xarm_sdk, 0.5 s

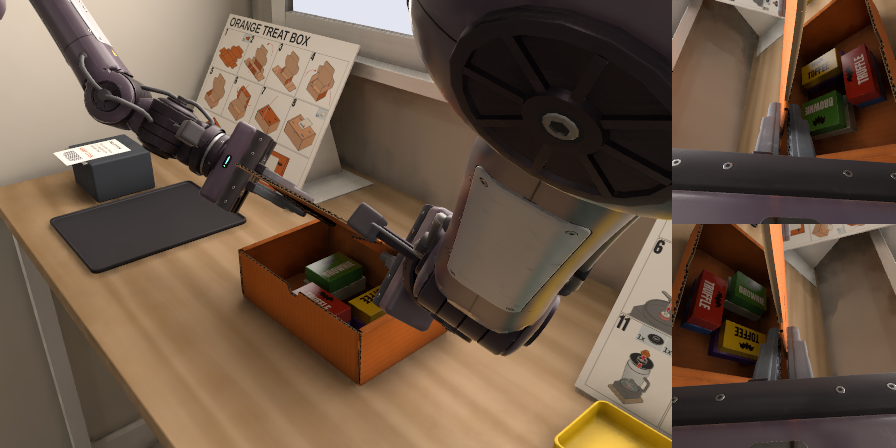R 456 -132 127, 41 83 -38, 64 4 77, 6. L 450 37 127, 47 -80 -38, -64 -1 -77, 6. Base. Camera 38 -542 471, 56 69 -47, 78 -63 0
right.set_servo_cartesian([455.7, -132.4, 126.9, 116.3, -31.2, 139.6])
right.set_gripper_position(49)
left.set_servo_cartesian([449.8, 37.2, 126.7, -116.2, -31.0, -135.4])
left.set_gripper_position(50)
base.move(0.0, 0.0, 0.0)

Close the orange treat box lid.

right.set_servo_cartesian([455.9, -133.1, 126.8, 116.0, -31.8, 139.4])
right.set_gripper_position(2)
left.set_servo_cartesian([449.5, 37.5, 126.6, -115.7, -31.5, -135.2])
left.set_gripper_position(336)
base.move(0.0, 0.1, 0.0)
